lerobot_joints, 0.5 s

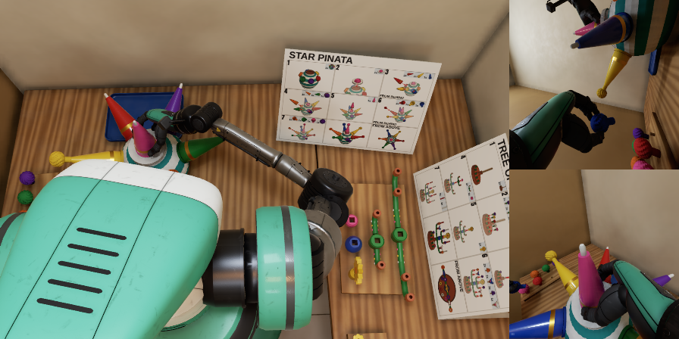R joints 41 24 -63 92 -110 44 -155, 409 119 214, -38 54 -75, 82 57 0, 48, tips 16 13 124, 24 75 125, 7 77 125, -10 43 56, -22 42 50. L joints -18 61 -68 106 -90 -102 90, 216 349 144, 67 68 -28, -66 39 -64, 27, tips 15 -25 124, 24 -69 125, 6 -66 125, -10 -43 56, -22 -42 51. Torso joints 395. Base. Camera -131 -160 1312, 38 0 -92, -2 -100 0
{"right_j1.pos": 40.7, "right_j2.pos": 23.8, "right_j3.pos": -62.5, "right_j4.pos": 92.0, "right_j5.pos": -110.3, "right_j6.pos": 43.9, "right_j7.pos": -154.9, "right_grip.pos": 50, "right_thumb_x.pos": 15.5, "right_thumb_y.pos": 13.5, "right_thumb_z.pos": 124.1, "right_index_x.pos": 24.2, "right_index_y.pos": 75.2, "right_index_z.pos": 125.2, "right_middle_x.pos": 7.0, "right_middle_y.pos": 77.1, "right_middle_z.pos": 125.4, "right_ring_x.pos": -9.8, "right_ring_y.pos": 42.8, "right_ring_z.pos": 56.0, "right_little_x.pos": -21.9, "right_little_y.pos": 41.8, "right_little_z.pos": 50.4, "left_j1.pos": -18.3, "left_j2.pos": 61.5, "left_j3.pos": -67.7, "left_j4.pos": 106.3, "left_j5.pos": -90.1, "left_j6.pos": -101.7, "left_j7.pos": 89.8, "left_grip.pos": 28, "left_thumb_x.pos": 14.9, "left_thumb_y.pos": -25.1, "left_thumb_z.pos": 123.9, "left_index_x.pos": 23.7, "left_index_y.pos": -69.0, "left_index_z.pos": 125.2, "left_middle_x.pos": 5.7, "left_middle_y.pos": -65.9, "left_middle_z.pos": 125.0, "left_ring_x.pos": -10.0, "left_ring_y.pos": -43.0, "left_ring_z.pos": 55.7, "left_little_x.pos": -22.0, "left_little_y.pos": -42.1, "left_little_z.pos": 50.6, "t1.pos": 395.4, "forward.pos": 0.0, "left.pos": 0.0, "turn_left.pos": 0.0}

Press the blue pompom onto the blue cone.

{"right_j1.pos": 40.5, "right_j2.pos": 23.7, "right_j3.pos": -62.7, "right_j4.pos": 91.5, "right_j5.pos": -110.3, "right_j6.pos": 43.6, "right_j7.pos": -155.4, "right_grip.pos": 34, "right_thumb_x.pos": 13.5, "right_thumb_y.pos": 40.5, "right_thumb_z.pos": 119.1, "right_index_x.pos": 22.5, "right_index_y.pos": 63.2, "right_index_z.pos": 122.7, "right_middle_x.pos": 6.9, "right_middle_y.pos": 66.4, "right_middle_z.pos": 123.0, "right_ring_x.pos": -10.0, "right_ring_y.pos": 42.6, "right_ring_z.pos": 55.9, "right_little_x.pos": -21.5, "right_little_y.pos": 41.8, "right_little_z.pos": 50.3, "left_j1.pos": -19.3, "left_j2.pos": 63.6, "left_j3.pos": -74.0, "left_j4.pos": 103.1, "left_j5.pos": -113.3, "left_j6.pos": -104.0, "left_j7.pos": 90.2, "left_grip.pos": 13, "left_thumb_x.pos": 17.9, "left_thumb_y.pos": -53.4, "left_thumb_z.pos": 114.1, "left_index_x.pos": 21.5, "left_index_y.pos": -53.0, "left_index_z.pos": 120.2, "left_middle_x.pos": 6.1, "left_middle_y.pos": -52.0, "left_middle_z.pos": 119.1, "left_ring_x.pos": -10.1, "left_ring_y.pos": -43.2, "left_ring_z.pos": 55.6, "left_little_x.pos": -21.5, "left_little_y.pos": -41.6, "left_little_z.pos": 51.0, "t1.pos": 395.3, "forward.pos": 0.1, "left.pos": -0.2, "turn_left.pos": 0.0}
